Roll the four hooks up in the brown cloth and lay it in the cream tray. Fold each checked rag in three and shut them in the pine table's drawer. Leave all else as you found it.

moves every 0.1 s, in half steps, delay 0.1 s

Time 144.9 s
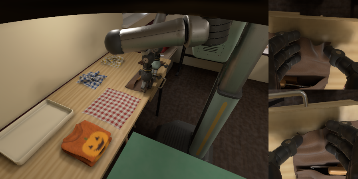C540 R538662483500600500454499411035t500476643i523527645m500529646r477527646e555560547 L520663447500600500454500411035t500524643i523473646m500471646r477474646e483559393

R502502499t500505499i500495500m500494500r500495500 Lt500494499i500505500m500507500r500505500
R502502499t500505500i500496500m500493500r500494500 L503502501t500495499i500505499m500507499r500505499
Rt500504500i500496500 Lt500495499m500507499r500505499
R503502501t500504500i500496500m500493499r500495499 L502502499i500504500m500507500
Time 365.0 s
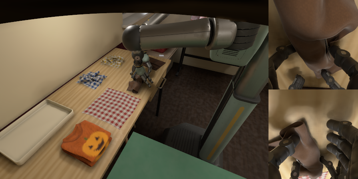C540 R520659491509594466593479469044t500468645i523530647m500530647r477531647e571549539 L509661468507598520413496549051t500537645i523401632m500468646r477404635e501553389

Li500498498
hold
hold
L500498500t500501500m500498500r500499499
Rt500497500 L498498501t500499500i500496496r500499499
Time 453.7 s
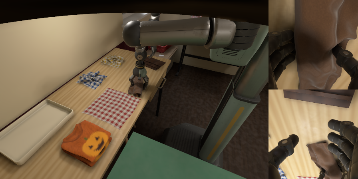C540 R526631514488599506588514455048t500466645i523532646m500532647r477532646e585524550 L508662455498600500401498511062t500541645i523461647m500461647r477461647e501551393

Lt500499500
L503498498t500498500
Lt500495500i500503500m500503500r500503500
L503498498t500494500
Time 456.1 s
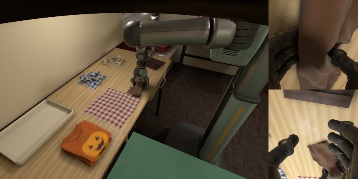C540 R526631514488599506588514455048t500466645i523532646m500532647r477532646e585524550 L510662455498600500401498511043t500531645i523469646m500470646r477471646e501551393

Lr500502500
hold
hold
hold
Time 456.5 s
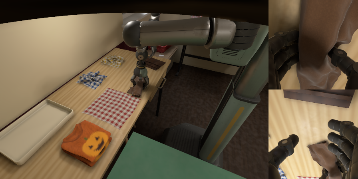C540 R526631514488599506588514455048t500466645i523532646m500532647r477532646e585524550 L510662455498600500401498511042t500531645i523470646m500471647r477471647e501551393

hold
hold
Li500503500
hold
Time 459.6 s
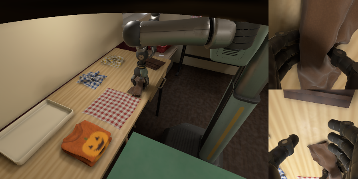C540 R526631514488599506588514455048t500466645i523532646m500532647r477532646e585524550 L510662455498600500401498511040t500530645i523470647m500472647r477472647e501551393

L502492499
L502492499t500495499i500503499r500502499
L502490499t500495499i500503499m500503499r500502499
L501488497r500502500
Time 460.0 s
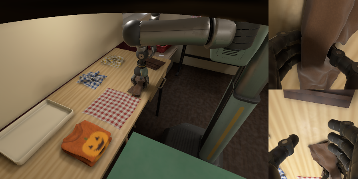C540 R526631514488599506588514455048t500466645i523532646m500532647r477532646e585524550 L510661455498600500401498511036t500527644i523473646m500473646r477473646e501550393

L501484497i500503500m500503500r500502500
L502482499t500498500
L502484499t500498500m500502500r500502500
L502486499t500498500i500502500m500502500r500502500
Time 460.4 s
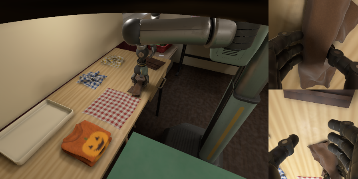C540 R526631514488599506588514455048t500466645i523532646m500532647r477532646e585524550 L510658455498600500401498511030t500524644i523476646m500476646r477475646e501548392

L502490499t500498500m500502500r500502500
Lt500498500i500502500m500502500r500502500
Lt500498500i500502500m500502500r500502500
Lt500500502i500502501r500502501
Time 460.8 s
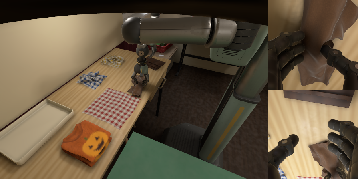C540 R526631514488599506588514455048t500466645i523532646m500532647r477532646e585524550 L510656455498600500401498511025t500521643i523478646m500478646r477478646e500547392

Lt500498502i500504501m500504501r500503501
Lt500498501r500504500
Lt500496500i500505500m500504500r500505500
Lt500498499i500502499m500501499r500502499
Lt500494498i500503499m500502499r500503499
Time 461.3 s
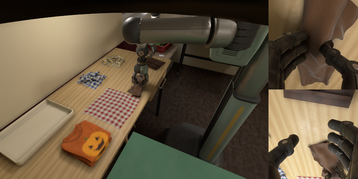C540 R526631514488599506588514455048t500466645i523532646m500532647r477532646e585524550 L510656455498600500401498511020t500520645i523482647m500482647r477482646e500547392

Lt500494498i500503499m500502499
Lt500495499
L501498497t500500501i500500501m500501500r500500501
L499498498502502499500t500506502i500496501m500497501r500496501
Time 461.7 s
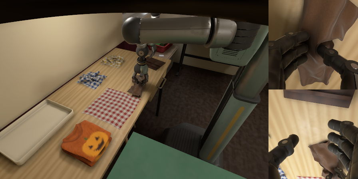C540 R526631514488599506588514455048t500466645i523532646m500532647r477532646e585524550 L510656455498600500401498511013t500514643i523485646m500484646r477484646e500547392

L499498498t500509502i500494501m500495501r500495501
L501498497499500498500t500506501i500496500m500497501r500497500
L501498497t500507500i500495500m500495500r500495500
L499500498t500502500i500499500m500498500r500499500
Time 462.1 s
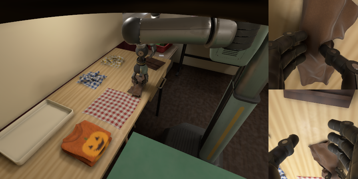C540 R526631514488599506588514455048t500466645i523532646m500532647r477532646e585524550 L510656454499600500401499511022t500520645i523481647m500481647r477480647e500547392

L498500497t500505500i500496500m500495500r500496500
Lt500502500i500498500m500498500r500499500
L500498496t500505500i500495500m500495500r500495500
L500498496t500502500i500498500m500499500r500498500
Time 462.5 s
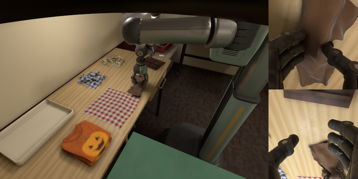C540 R526631514488599506588514455048t500466645i523532646m500532647r477532646e585524550 L509656454499600500401499511030t500524645i523477647m500477647r477477647e500547391

L500500496501500497500t500505500i500495500m500496500r500495500
L499500498t500502500i500498500m500499500r500498500
L499500498t500505500i500495500m500495500r500495500
L501498497500502500500t500502500i500499500m500498500r500499500
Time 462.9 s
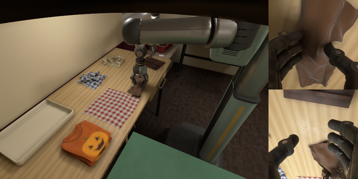C540 R526631514488599506588514455048t500466645i523532646m500532647r477532646e585524550 L509656454500600500401500511036t500528645i523473647m500474647r477473647e500548390

L501498497t500505500i500496500m500495500r500496500
L501498497t500502500i500499500m500498500r500499500
Lt500505500i500495500m500495500r500495500
L501500497t500507500i500493500m500493500r500493500
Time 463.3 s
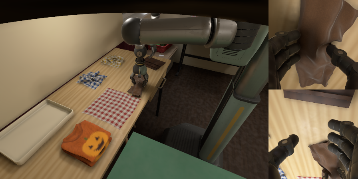C540 R526631514488599506588514455048t500466645i523532646m500532647r477532646e585524550 L509656453501600500401501512044t500532645i523470647m500470647r477470647e500547390

L501500497499500498500t500510500i500490500m500490500r500490500
Li500491500
Lr500494500
L500498500r500497500
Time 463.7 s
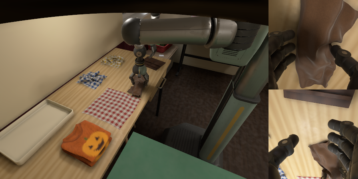C540 R526631514488599506588514455048t500466645i523532646m500532647r477532646e585524550 L509656453501600499401502512062t500540645i523460647m500461647r477461647e500548390

hold
L502498499
L502498499t500499500
L501498502501500497500t500496500i500502500m500502500r500502500
L502498503500500493500t500499500i500501500m500501500r500501500
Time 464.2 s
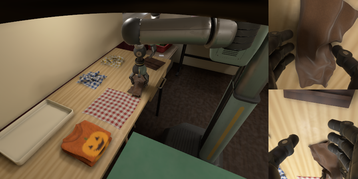C540 R526631514488599506588514455048t500466645i523532646m500532647r477532646e585524550 L509656453501600499401501512064t500541645i523459647m500460647r477460647e500548390

L502500503500500493500t500496500i500504500m500504500r500504500
L500500504499500494500t500495500i500505500m500505500r500505500
L501498506499500494500m500505500r500505500
L501498506499500494500t500495500i500505500m500505500r500505500
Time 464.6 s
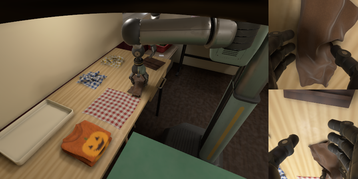C540 R526631514488599506588514455048t500466645i523532646m500532647r477532646e585524550 L508657454506600499401506512058t500538645i523462647m500463647r477462647e500548391

L503500505499500494500t500496500i500506500m500505500r500505500
L502500503500500493500t500494500m500505500r500505500
L502500503500500493500i500506500m500505500r500505500
L501500502499500494500t500496499i500502499m500502499r500502499
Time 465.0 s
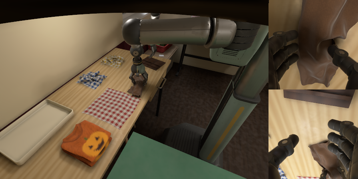C540 R526631514488599506588514455048t500466645i523532646m500532647r477532646e585524550 L509657456512599499401512512047t500533645i523468647m500468647r477468647e501549393

L501500502499500494500i500502500m500501500r500501500
L501500502500500493500t500496500i500504500m500504500r500504500
L502502499499500494500t500497500i500502500m500501500r500501500
L502506499499500494500t500493498i500504499m500504499r500504499
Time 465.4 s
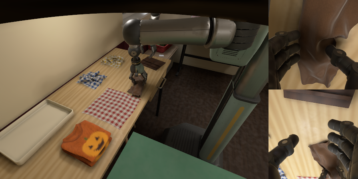C540 R526631514488599506588514455048t500466645i523532646m500532647r477532646e585524550 L509657457517598498402517512039t500529645i523472647m500472647r477472647e501550394

L502510499499500494500t500499500i500502500m500502500r500502500
L499512498499500494500t500497500i500502500
L499512498500500496500t500502501i500501500m500500501r500500501
L502510499501500495500m500501500r500501500
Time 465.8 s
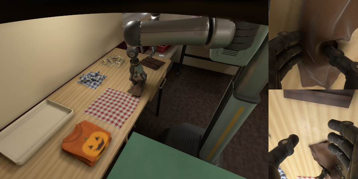C540 R526631514488599506588514455048t500466645i523532646m500532647r477532646e585524550 L509659457522598497403522512034t500526644i523474647m500474646r477474646e502551395

L503508498500500493500
L502506496
L502504496499500498500
L501504497t500504500i500497500m500498500r500499500
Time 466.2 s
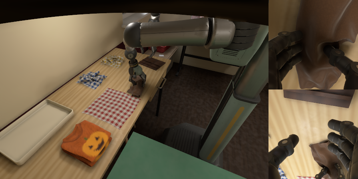C540 R526631514488599506588514455048t500466645i523532646m500532647r477532646e585524550 L509660457525597497404525512034t500526645i523475646m500474647r477474647e502553396

hold
L501504497499500503500t500506500i500495500m500496500r500497500
L498502497500500504500t500505500m500496500r500497500
L496500498500500504500t500505500i500495500m500496500r500496500
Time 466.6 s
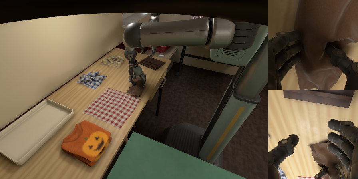C540 R526631514488599506588514455048t500466645i523532646m500532647r477532646e585524550 L508661457525597497404525512041t500530645i523471646m500471646r477472647e502553396

L496500498500500504500t500502500m500496500r500497500
L497500499500500504500t500503500i500495500m500495500r500495500
L497500499500500504500i500498500
L497500499500500504500t500504500i500498500m500495500r500495500
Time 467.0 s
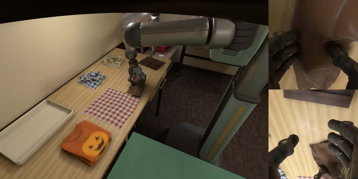C540 R526631514488599506588514455048t500466645i523532646m500532647r477532646e585524550 L507661457523597497403523512048t500533645i523467646m500467646r477468647e502553396

L499500498500500504500t500503500
L499500498t500504500i500497500m500496500r500495500
L497500499502500503500m500499500
L497500499502500503500t500504500i500496500m500499500r500496500
